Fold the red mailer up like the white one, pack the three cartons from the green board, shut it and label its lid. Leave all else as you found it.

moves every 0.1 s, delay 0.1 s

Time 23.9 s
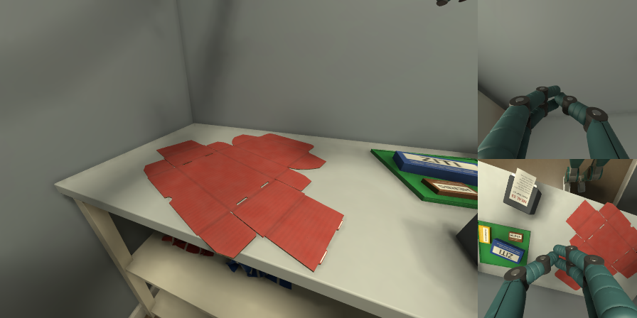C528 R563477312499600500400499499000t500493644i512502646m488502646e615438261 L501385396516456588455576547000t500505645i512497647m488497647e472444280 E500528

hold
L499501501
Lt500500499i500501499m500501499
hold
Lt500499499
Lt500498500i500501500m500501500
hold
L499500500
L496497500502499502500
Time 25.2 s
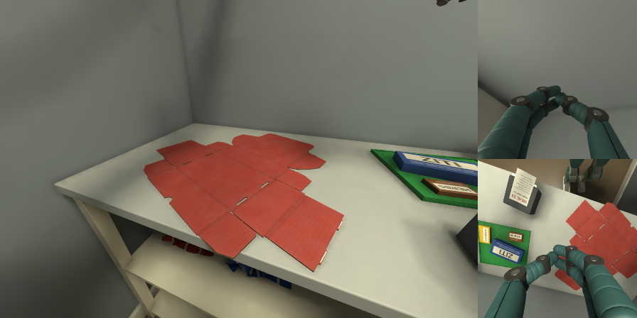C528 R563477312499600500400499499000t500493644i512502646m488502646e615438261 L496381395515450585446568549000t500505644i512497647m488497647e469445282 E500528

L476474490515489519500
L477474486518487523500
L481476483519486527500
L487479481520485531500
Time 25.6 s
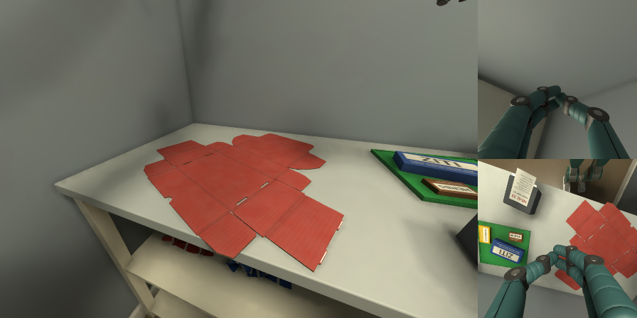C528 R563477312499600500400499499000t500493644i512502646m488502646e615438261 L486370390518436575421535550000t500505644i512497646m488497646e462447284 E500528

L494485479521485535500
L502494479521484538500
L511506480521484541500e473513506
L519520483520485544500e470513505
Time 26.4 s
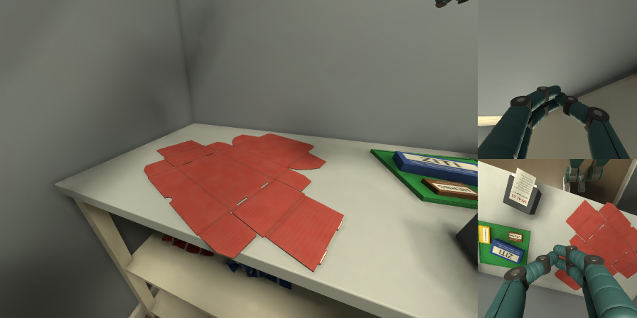C528 R563478312499600500400499499000t500493644i512502646m488502646e615438261 L498384376569455556447415497000t500505644i512497646m488497646e438459288 E500528

L512599504510495553500e469515498
L503610504507497552500e470515496
L491617503505499551500e470515495
L480616499502502549500e472513493
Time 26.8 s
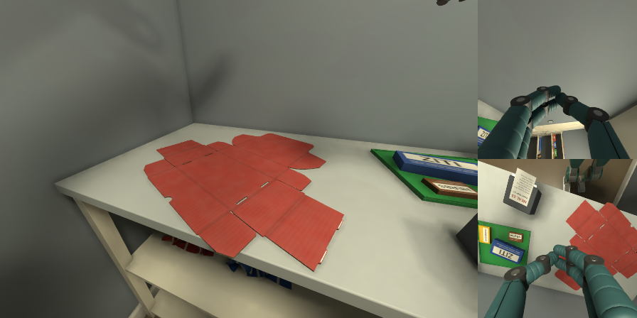C528 R563477312499600500400499499000t500493644i512502646m488502646e615438261 L502430378580508560523404482000t500505644i512497646m488497646e425466287 E500528

L470616496498503546500e474513493
L463610490496504543500e475511492
L457601486495505539500e477510491
L453591482493506536500e479509491
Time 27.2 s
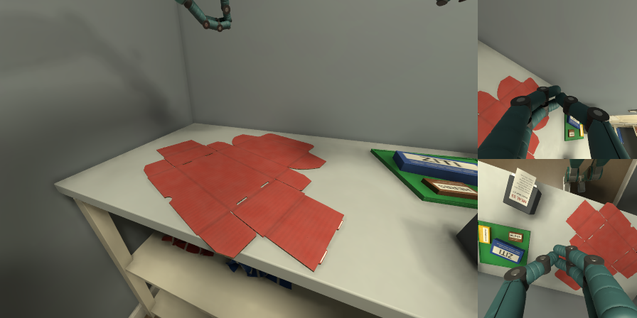C528 R563477312499600500400499499000t500493644i512502646m488502646e615438261 L488480375559558556577439481000t500505644i512497646m488497646e413471283 E500528

L454579480492506531500e482508492
L457569479492506526500e485507493
L461554480493505522500
L467542482494504518500
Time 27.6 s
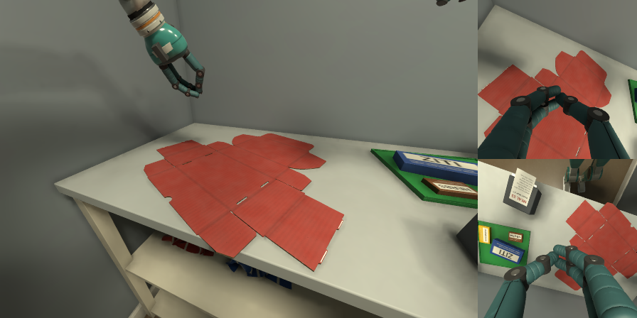C528 R563477312499600500400499499000t500493644i512502646m488502646e615438261 L468514366532584545595476478000t500505644i512497646m488497646e406475279 E500528

L475531485495503513500
L484520490496502508500
L492509495498501504500
hold
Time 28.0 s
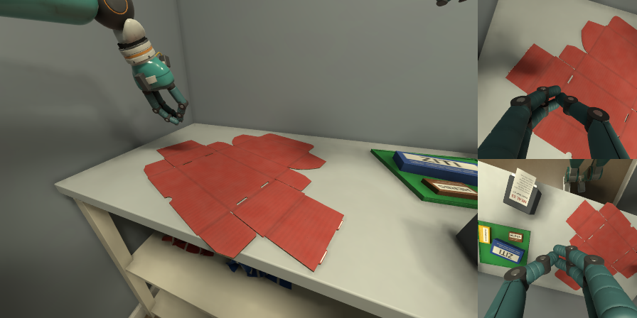C528 R563477312499600500400499499000t500493644i512502646m488502646e615438261 L458526361518591538597491476000t500505644i512497646m488497646e403476278 E500528

L500500500
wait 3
L500499500
L501499500
L501499500
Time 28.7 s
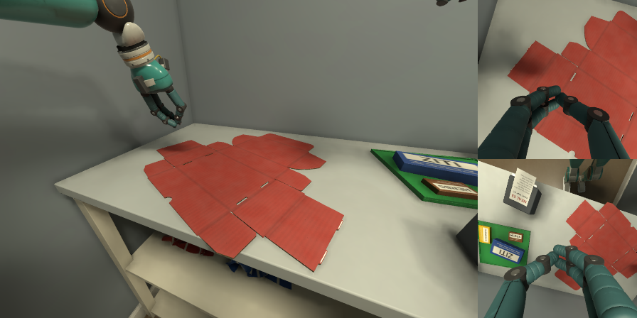C528 R563477312499600500400499499000t500493644i512502646m488502646e615438261 L458526361518591538597491475000t500505644i512497646m488497646e403476278 E500528

hold
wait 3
R498502502501500500500
R496505505
R494508508502500501500
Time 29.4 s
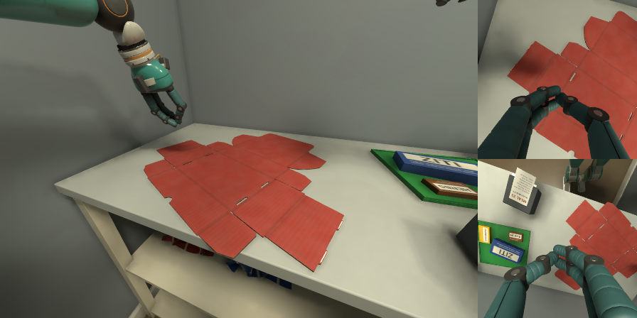C528 R562478312499600501400499499000t500493644i512502646m488502646e615438262 L458526361518591538597491475000t500505644i512497646m488497646e404476278 E500528

R492511510504500501500
R489513512505499501500
R487516515506499501500
R484519518507499502500t500501500
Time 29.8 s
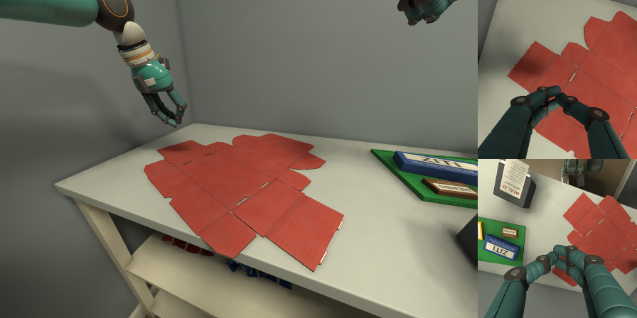C528 R558483317498600506400498499000t500493644i512502646m488502646e613441264 L458526361518591538597491475000t500505644i512497646m488497646e403476278 E500528

R481522519507498503500
R478523520508497504500
R475525521509497504500e493510510
R471527521510496505500e492511510
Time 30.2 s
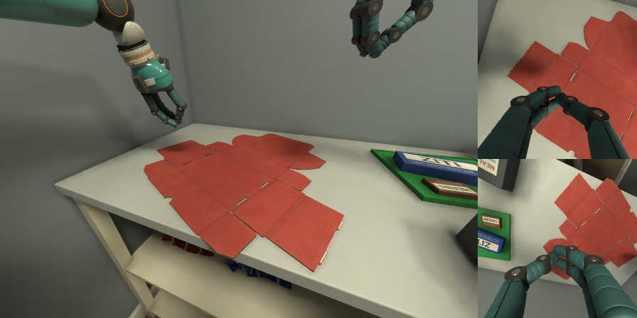C528 R549493326493598517400494495000t500494644i512502646m488502646e610445269 L458526361518591538597491475000t500505644i512497646m488497646e403476278 E500528

R467528520511495506500e491515511
R464528519512494507500e491517511
R460528517512493509500e491518512
R457524515513492510500e491519511
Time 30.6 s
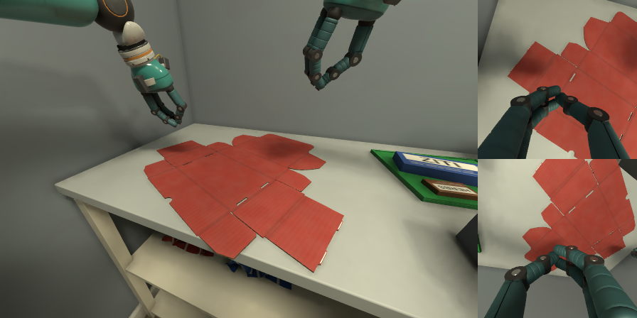C528 R534505335482593532402486486000t500494644i512502646m488502646e606453274 L458526361518591538597491475000t500505644i512497646m488497646e404476278 E500528

R454519514514491512500e490518510
R452511512515491514500e491515508 L500497500500500500500
R451505508515491515500e491515507
R449497505515490517500e491513506 L500501500
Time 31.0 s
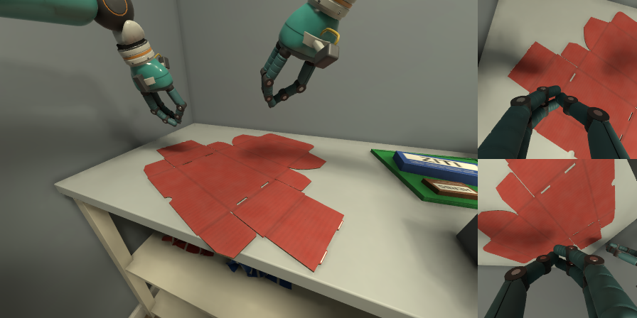C528 R513512341461580546409473469000t500494644i512502646m488502646e601459278 L458526361518591538597491475000t500505644i512497646m488497646e404476278 E500528

R448490500515488519500e492511505
R448489493514486519500e492511506
R449490484513484519500e491513506
R453498477512482516500e491517505
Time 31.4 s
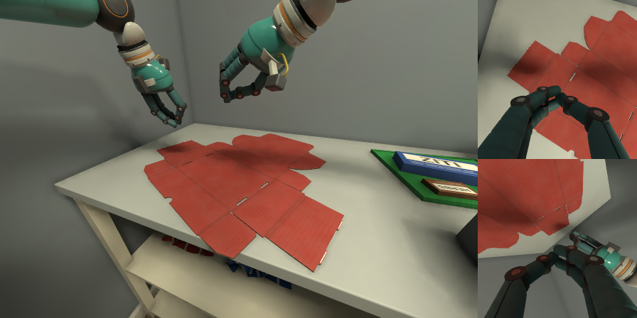C528 R490507339433555550426459447000t500494644i512502646m488502646e597464281 L458526360518591537597491475000t500505644i512497646m488497646e404476278 E500528

R462510475512481511500e490522504
R471522476512482506500e491525504
R478525476514483503500e492524503
R481518474517482501500
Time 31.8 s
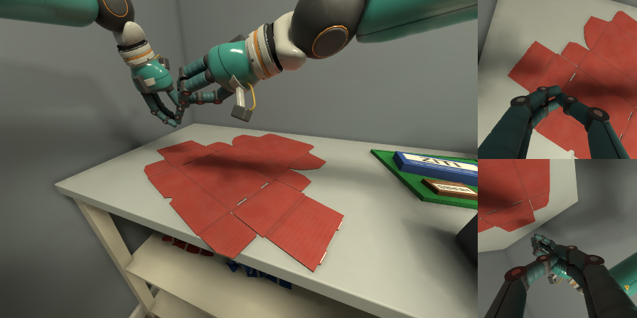C528 R474513328415537537450462422000t500494644i512502646m488502646e593474283 L458526361518591537597491475000t500505644i512497646m488497646e404476278 E500528

R483504471521480500500
R484493465524476500500
R487486460526473500500
R492485456527471499500e500490501
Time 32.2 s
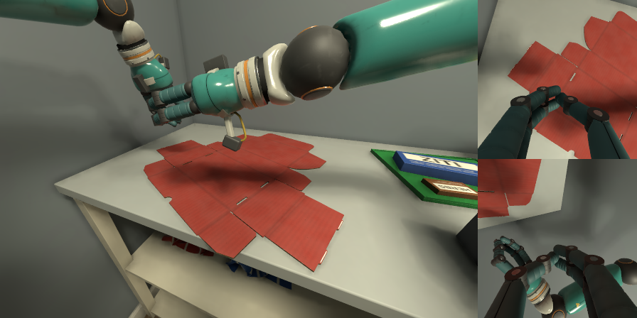C528 R467513314405527517480490403000t500494644i512502646m488502646e591476283 L458526361518591538597491475000t500505644i512497646m488497646e404476278 E500528

R497490454528471497500e502490500
R503497454528471495500e502489500
R509504457528471493500e501489500
R514511462527471491500e501490500
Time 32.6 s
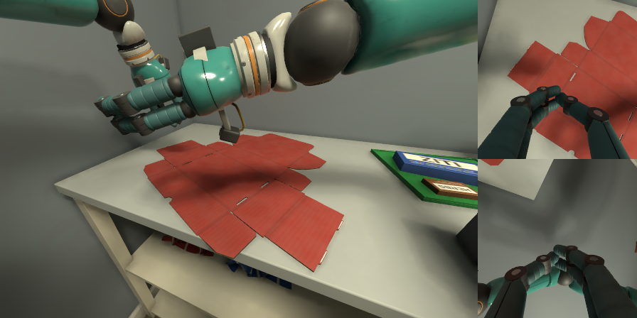C528 R467510293406531487523531408000t500494644i512502646m488502646e592471283 L458526361518591538597491475000t500505644i512497646m488497646e404476278 E500528

R519516468527472489500e501490500
R523521476527474487500e501489500
R526523484527476486500e501489500
R529525492526478485500e501490499
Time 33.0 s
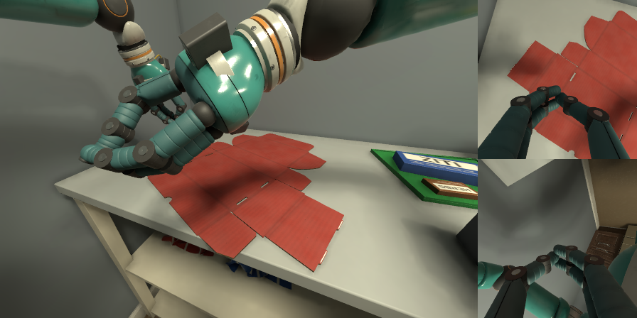C528 R476518280423555468562554443000t500494644i512502646m488502646e593467283 L458526361518591537597491475000t500505644i512497646m488497646e404476278 E500528

R531524500526480485500e501490499
R532521508525481484500e500490499
R531519514524483483500e499492500
R529515519524486483500e498492501
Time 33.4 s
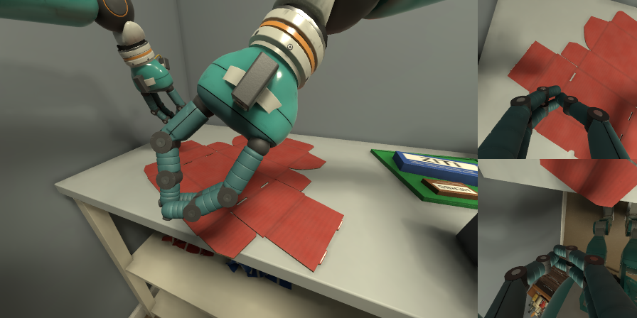C528 R491529281447581475585551487000t500494644i512502646m488502646e593464282 L458526361518591537597491475000t500505644i512497646m488497646e404476278 E500528

R526512522522490484500e498496501
R522508524520494484500e496501502
R516503525518498485500e492506503
R510501524516502486500e490511505
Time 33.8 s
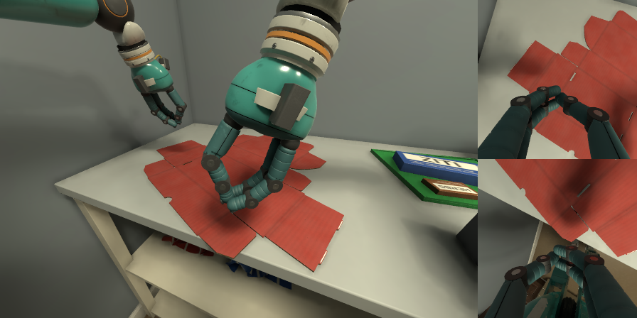C528 R502534291471596498595529512000t500494644i512502646m488502646e592464283 L458526361518591538597491475000t500505644i512497646m488497646e404476278 E500528

R507498522514506489500e488514505
R503496520512509492500e489516505
R502494518510511494500e488517504
R501493516509512495500e488517503
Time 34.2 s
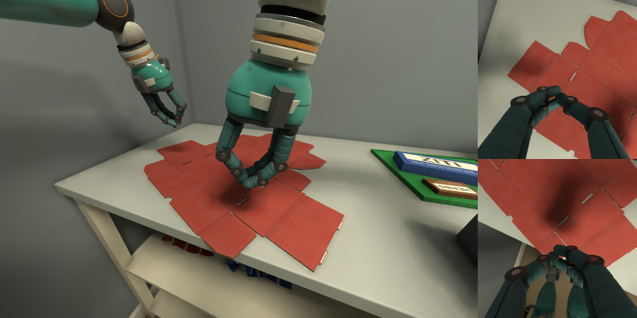C528 R505533300485597517599514509000t500494644i512502646m488502646e588468285 L458526361518591537597491475000t500505644i512497646m488497646e404476278 E500528

R501492514509512496500e489515502
R501493512508511498500e491514502
R502494511507511499500e492513501
R502494509506510499500e493512501
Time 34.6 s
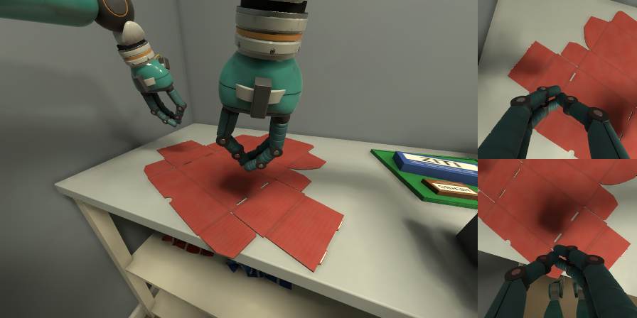C528 R505529308495594532599508491000t500494644i512502646m488502646e583477286 L458526361518591537597491475000t500505644i512497646m488497646e404476278 E500528

R501493508505509499500e493509500
R502495506504508499500e494508500
R502495505504506500500e496506500
R501497503503504500500e498505500
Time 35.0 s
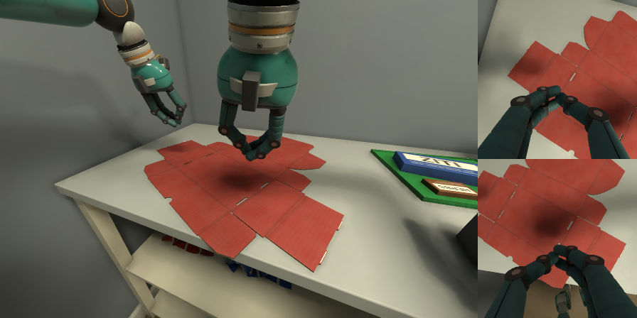C528 R506527311501592540597508479000t500494644i512502646m488502646e581480286 L458526361518591538597491475000t500505644i512497646m488497646e404476278 E500528

R501499502501503500500
hold
R500500500
hold
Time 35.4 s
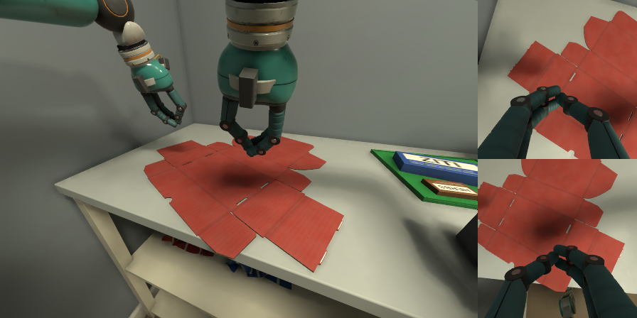C528 R507526312502591541596509475000t500494644i512502646m488502646e580481286 L458526361518591538597491475000t500505644i512497646m488497646e404476278 E500528

hold
hold
hold
hold
R500501500
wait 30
R503517501496500496500 L503515503498500506500
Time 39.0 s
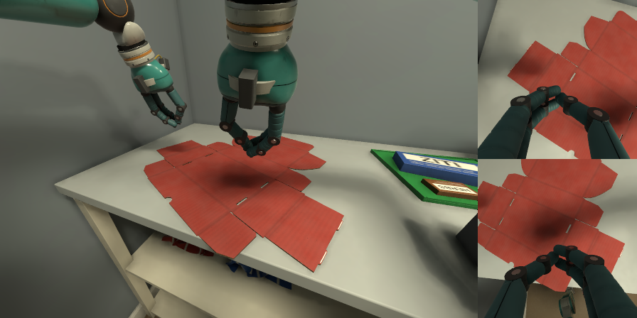C528 R507526312502591541597509475000t500494644i512502646m488502646e580481286 L458526361518591537597491475000t500505644i512497646m488497646e404476278 E500528

R506535502492501492500 L505531507496500511500
R508543503490501491500 L507539509495501513500
R509541503490500492500 L506536509496501513500
R507538501491500493500 L506534507497501511500
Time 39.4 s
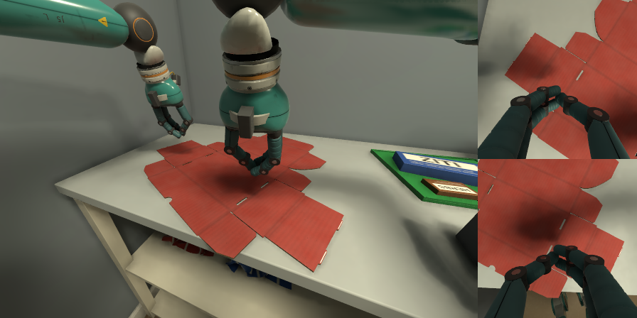C528 R510540312513595530597495474000t500494644i512502646m488502646e576487285 L459539363504595532597504475000t500505644i512497646m488497646e417480283 E500528

R505534500493501494500 L504532505497500509500
R502527501 L502527503
R501521501499500499500 L501521501500500502500
R500513500 L500514500
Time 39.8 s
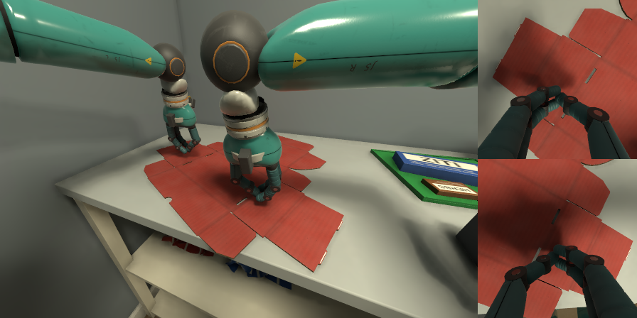C528 R512554313520596522596486474000t500494644i512502646m488502646e573492284 L461552365494596528596513474000t500505644i512497646m488497646e427485285 E500528

R500509499 L499508500
L500505500
L500505500
Li500502499
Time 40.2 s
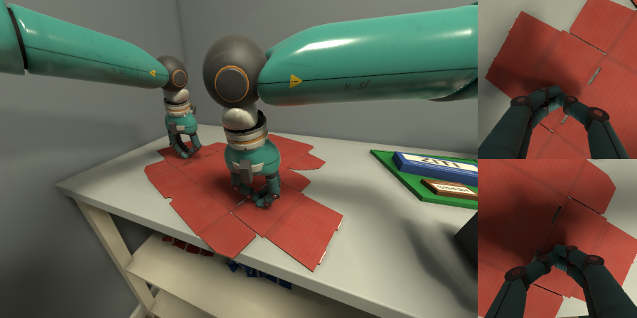C528 R512556313520595522596486474000t500494644i512502646m488502645e573493284 L461555366494596529596514474000t500505644i512497646m488497646e428486285 E500528

Lm500501500
R500506500 L500504499
R505505500500499500500 L500504494500499500500
R511503501500497500500 L499503488499497500500
R518503502500496499500t500512494i500490496m500492498 L498503479499496500500
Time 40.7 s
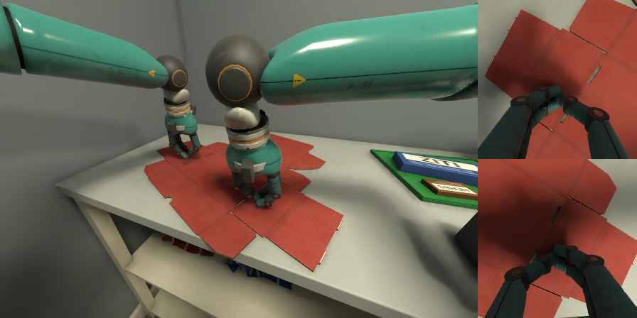C528 R513556313519596522596487477000t500493645i512502646m488500644e576492284 L461555363493596529596514476000t500505644i512497646m488498645e425486285 E500528

R524503504501496499500t500523486i500482490m500485492 L499503473500495499500
R525502505501495500500t500529480i500477486m500480488 L499503471499494499500
R524502506500495500500m500482489 L500503472499494500500m500502500
R522502507500495499500i500480487 L501503471499494500500
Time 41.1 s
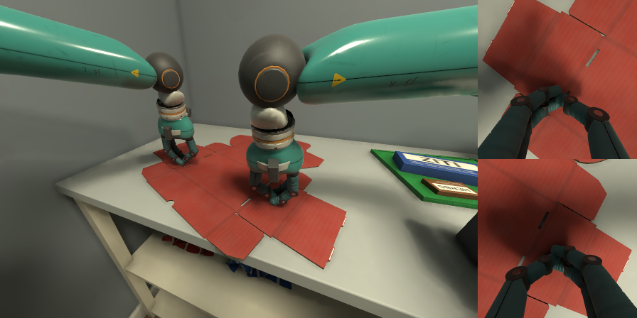C528 R523556315517596523598487483000t500500641i512497644m488495641e585491282 L460554353491595529598514484000t500505644i512497646m488497646e416485282 E500528

R520501507500494499500t500522484i500482488m500485491 L502503470499495500500i500502499
R519500507501495500500 L504504470499495500500m500503499
R518500507501495500500 L505504471499495500500
R516501507500495500500i500483489 L505504471499494500500
